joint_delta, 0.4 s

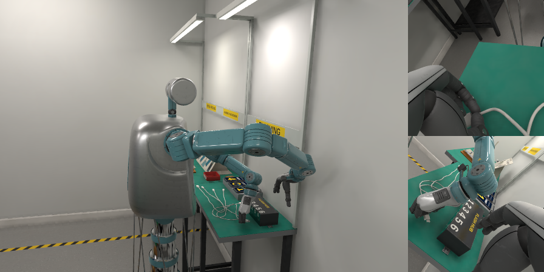R joints -66 136 43 80 164 -53 -94, 492 -230 211, 0 12 -99, 1 99 12, 96, tips 15 -12 123, 21 106 124, 4 106 125. L joints 64 -2 -90 60 -92 69 119, 378 -63 20, 3 25 -97, 51 83 23, 0, tips 17 -38 106, 19 -53 108, 6 -44 69. Torso joints 404. Base. Camera -129 -1305 706, 23 95 -19, 97 -23 2

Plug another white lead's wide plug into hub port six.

L512512476546430461733500t501497498i501504498m500500499 B500500500
